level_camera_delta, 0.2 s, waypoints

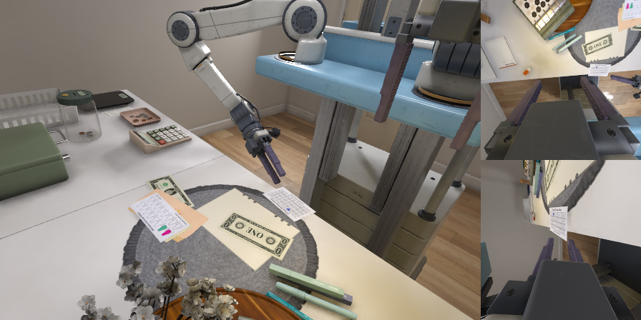R 134 432 635, 44 41 -80, -20 91 36, 29. L 230 127 316, 0 100 0, -66 0 75, 80. Camera 1206, 3 52 85, 100 -6 0

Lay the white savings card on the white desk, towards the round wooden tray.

R513521478491503495501 L500500500500500500500
